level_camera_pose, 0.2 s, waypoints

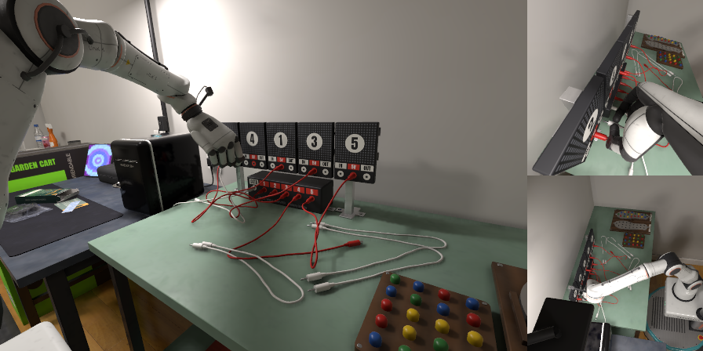R -125 198 831, 8 90 43, 77 22 -60, 0, tips 24 53 155, 26 79 157, 9 64 91, -14 61 81, -31 59 74. Base. Camera 1097, -2 28 96, 100 6 0
R469550458508590543577522440000t500500500i500500500m500500500r500500500l500500500 B500500500

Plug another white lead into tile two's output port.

R469550458509590543577521440000t501503499i501497498r500500499
